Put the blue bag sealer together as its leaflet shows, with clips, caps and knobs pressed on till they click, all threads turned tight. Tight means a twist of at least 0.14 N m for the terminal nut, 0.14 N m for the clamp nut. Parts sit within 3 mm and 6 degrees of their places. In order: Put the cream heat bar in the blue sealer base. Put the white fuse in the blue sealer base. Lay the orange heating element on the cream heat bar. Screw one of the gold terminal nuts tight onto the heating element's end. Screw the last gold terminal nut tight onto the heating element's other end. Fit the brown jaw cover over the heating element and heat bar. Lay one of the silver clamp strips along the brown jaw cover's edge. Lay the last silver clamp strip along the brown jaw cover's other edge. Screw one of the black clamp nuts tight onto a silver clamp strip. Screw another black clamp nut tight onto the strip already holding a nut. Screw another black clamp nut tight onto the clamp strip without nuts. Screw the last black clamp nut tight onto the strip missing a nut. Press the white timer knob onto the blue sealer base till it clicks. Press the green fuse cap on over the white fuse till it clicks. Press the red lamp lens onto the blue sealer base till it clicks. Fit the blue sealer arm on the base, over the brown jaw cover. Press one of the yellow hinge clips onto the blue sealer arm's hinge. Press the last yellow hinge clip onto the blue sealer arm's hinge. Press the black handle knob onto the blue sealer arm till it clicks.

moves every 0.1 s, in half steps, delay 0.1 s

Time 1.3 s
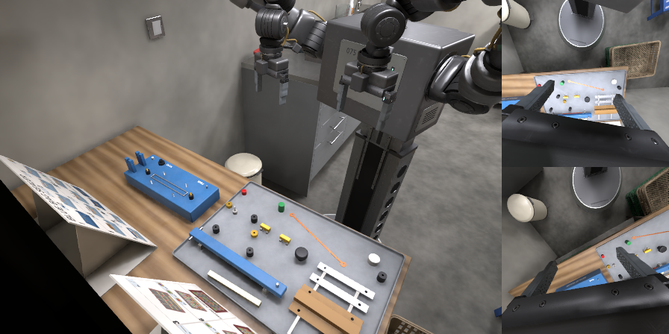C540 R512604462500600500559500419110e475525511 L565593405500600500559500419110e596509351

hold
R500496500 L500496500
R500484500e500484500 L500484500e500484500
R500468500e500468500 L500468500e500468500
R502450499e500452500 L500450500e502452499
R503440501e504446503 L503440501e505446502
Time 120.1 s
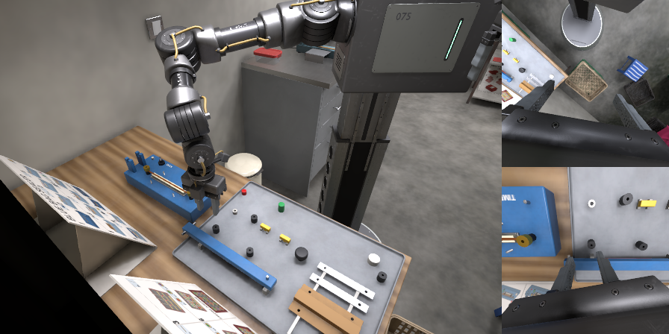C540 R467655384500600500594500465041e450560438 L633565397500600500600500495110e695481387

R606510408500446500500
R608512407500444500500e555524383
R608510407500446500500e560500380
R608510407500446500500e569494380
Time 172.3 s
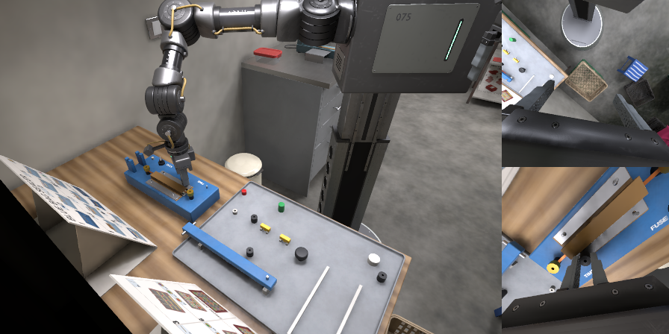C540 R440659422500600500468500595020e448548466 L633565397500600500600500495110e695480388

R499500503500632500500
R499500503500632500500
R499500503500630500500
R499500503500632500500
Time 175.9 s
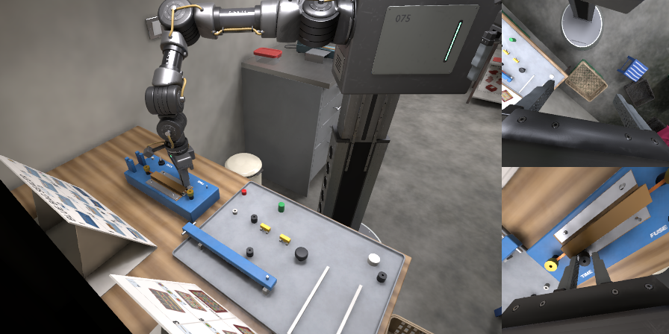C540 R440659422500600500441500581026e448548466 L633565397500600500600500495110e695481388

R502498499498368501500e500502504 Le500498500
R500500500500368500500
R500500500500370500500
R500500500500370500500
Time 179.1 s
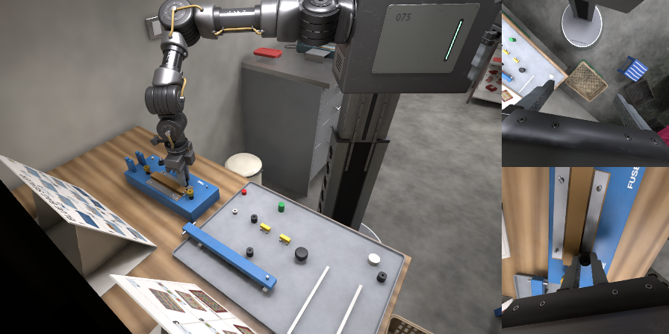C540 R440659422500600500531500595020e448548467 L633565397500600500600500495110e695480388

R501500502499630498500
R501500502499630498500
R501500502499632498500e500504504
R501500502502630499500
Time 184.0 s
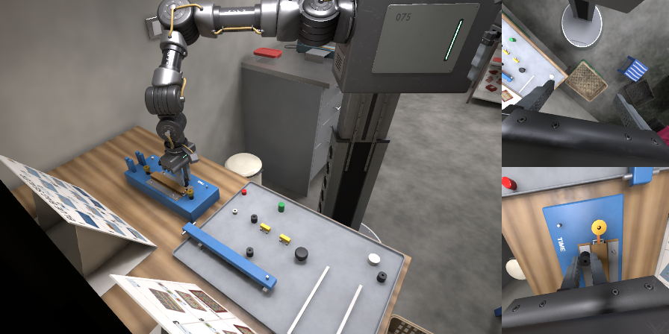C540 R440659422500600500448500414019e448547466 L633565397500600500600500495110e695480387

R501498502500548500493
R501498502500592500504
R501498502500622500500
R501498502500630500500e500504504
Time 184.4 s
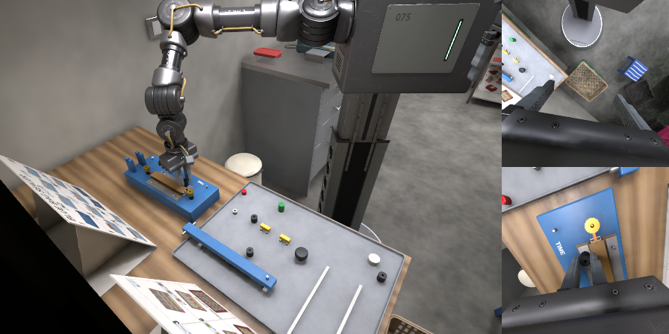C540 R440659422500600500427500431019e448547466 L632565397500600500600500495110e695480387

R501498502500632500500
R501498502500632500500
R501498502500632500500
R501498502500630500500
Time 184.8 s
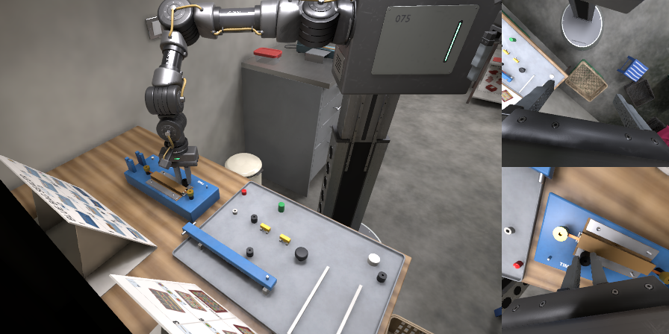C540 R440659422500600500400500509019e448548466 L632565396500600500600500495110e695481388

R501498502500632500500
R501498502500632500500e501506506 Le500498500
R501498502500632500500
R501498502500632500500
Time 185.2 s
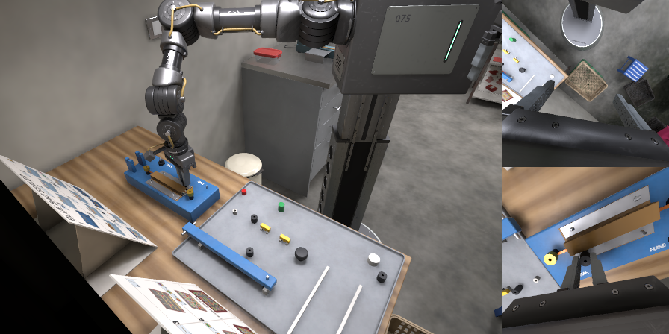C540 R440659422500600500440500580019e448548466 L632565396500600500600500495110e695481388

R501498502499630498500
R501498502499630498500
R501498502499632498500
R501498502500632500500
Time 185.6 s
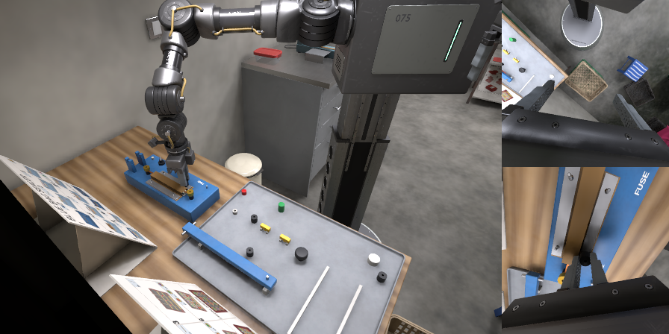C540 R440659422500600500520500598019e448548467 L632565397500600500600500495110e695481388

R501498502500632500500
R501498502500630500500e501506506 Le500498500
R501498502500630500500
R501498502499632498500
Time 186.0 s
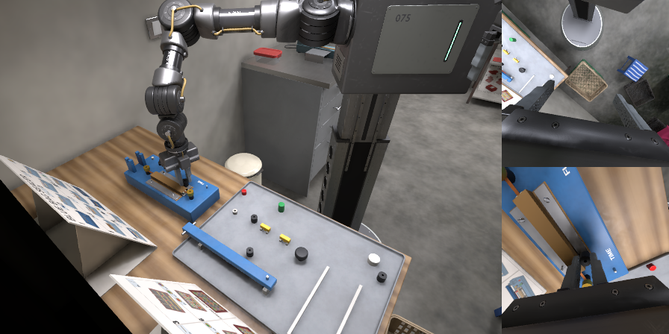C540 R440659422500600500587500550019e448548467 L632565397500600500600500495110e695480388

R501498502499632498500
R501498502499632498500
R501498502502632499500
R501498502501632497500
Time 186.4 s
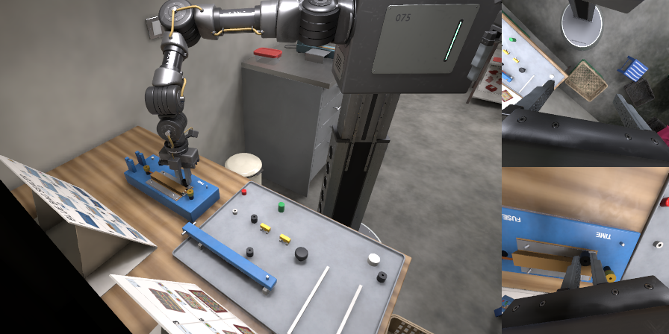C540 R440659422500600500595500468019e448549467 L633565397500600500600500495110e695480388

R501498502499630498500e502506504
R501498502500622500510 Le499504494
R501498502500584500507
R501498502500540500500
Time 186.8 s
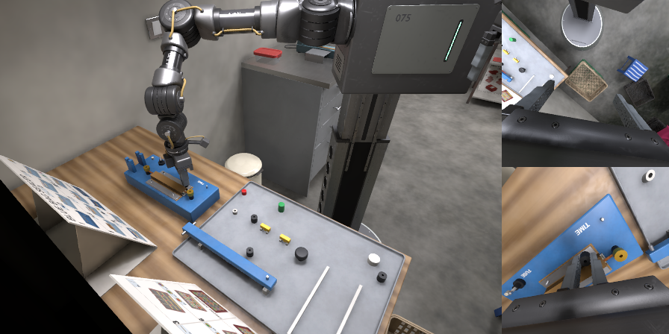C540 R440659422500600500540500408019e448549468 L632565397500600500600500495110e695481388

hold
R501498497500492500500
R501500497500452500500
R502500499500408500500e503500501
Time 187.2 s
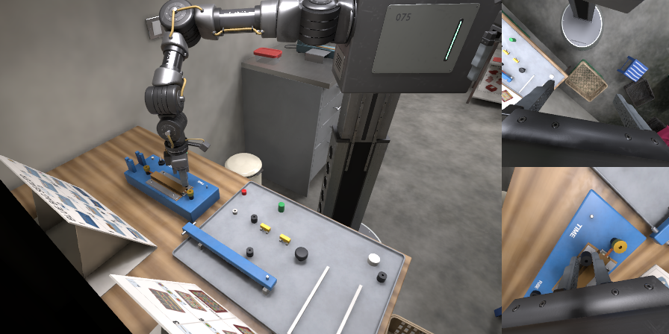C540 R440659422500600500524500403026e448549468 L633565397500600500600500495110e695481387

R501500502500378500500
R501498502500370500500
R500498500500368500500
R500500500500370500500
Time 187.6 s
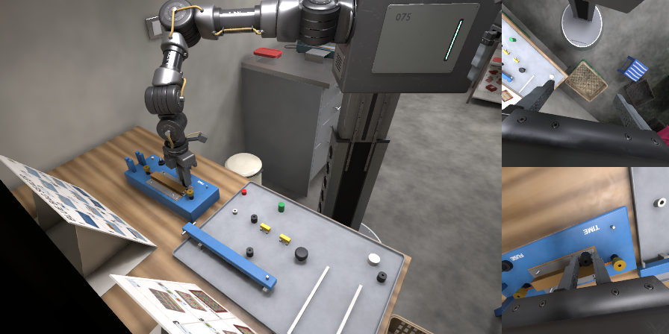C540 R440659422500600500580500439026e448549468 L633565397500600500600500495110e695481387

R500500500500368500500e502502499
R500500500500368500500
R500500500500368500500
R501500502498368501500
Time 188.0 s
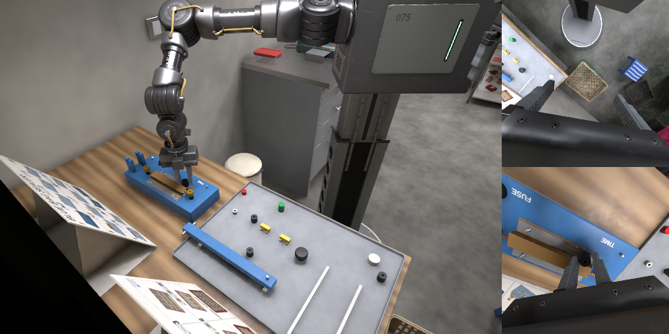C540 R440659422500600500598500519026e448549467 L633565397500600500600500495110e695481387

R501500502498370501500
R500498500500368500500
R500498500501368502500e500502500 Le500498500
R500500500501370502500
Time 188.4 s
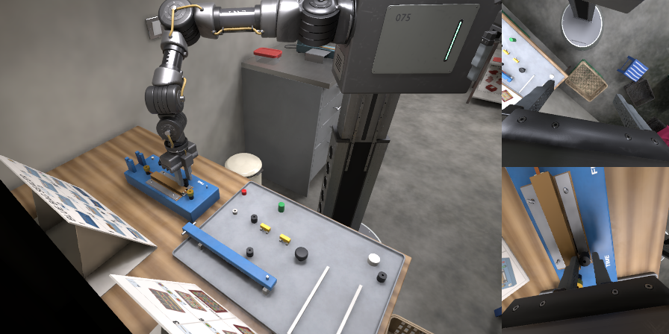C540 R440659422500600500550500586026e448548467 L633565397500600500600500495110e695481387

R500500500498370501500
R500500500500368500500
R500500500500370500500
R500500500500368500500
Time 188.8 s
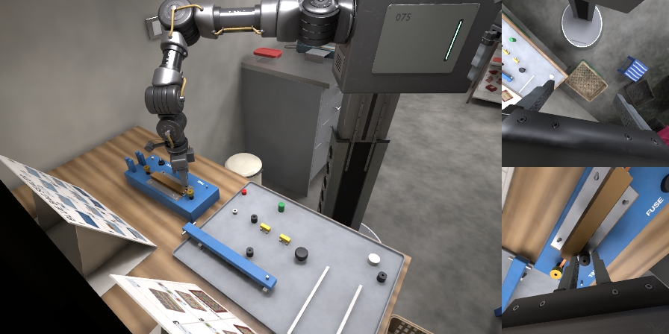C540 R440659422500600500469500595026e448548467 L633565397500600500600500495110e695481387

R500500500500370500500
R500498500498370501500
R500498500498370501500e501502502
R500498500500368500500
